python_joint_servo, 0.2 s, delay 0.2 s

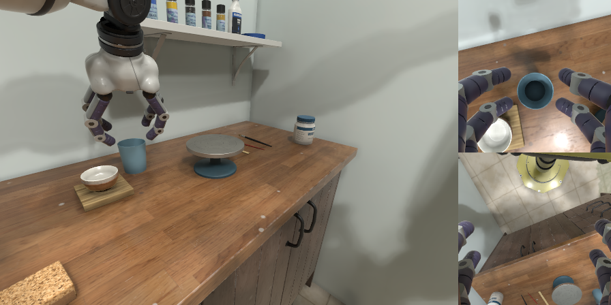R joints 130 24 -75 114 137 -100 5, 329 -69 389, 0 0 -100, -9 100 0, 202, tips 29 -117 235, 29 116 235, -29 116 235, -29 -116 235. L joints 116 45 -112 96 -98 71 -25, 878 408 134, 47 11 -88, 22 -98 0, 80, tips 29 53 235, 29 -53 234, -29 -53 235, -29 53 234. Torso joints 596. Camera 223 328 317, 87 -31 -38, -32 -95 3
right.servo_j([2.265, 0.411, -1.306, 1.993, 2.387, -1.739, 0.081])
right.gripper.move(0.202)
right.move_thumb(0.029, -0.117, 0.235)
right.move_index(0.029, 0.116, 0.235)
right.move_middle(-0.029, 0.116, 0.235)
right.move_ring(-0.029, -0.116, 0.235)
left.servo_j([2.021, 0.782, -1.957, 1.673, -1.713, 1.247, -0.442])
left.gripper.move(0.080)
left.move_thumb(0.029, 0.053, 0.235)
left.move_index(0.029, -0.053, 0.234)
left.move_middle(-0.029, -0.053, 0.235)
left.move_ring(-0.029, 0.053, 0.234)
torso.move(0.596)

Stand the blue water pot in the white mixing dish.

right.servo_j([2.265, 0.411, -1.306, 1.992, 2.387, -1.740, 0.080])
left.servo_j([1.977, 0.790, -1.991, 1.701, -1.771, 1.181, -0.400])
left.gripper.move(0.079)
left.move_thumb(0.029, 0.050, 0.235)
left.move_index(0.029, -0.050, 0.235)
left.move_middle(-0.029, -0.050, 0.235)
left.move_ring(-0.029, 0.050, 0.234)
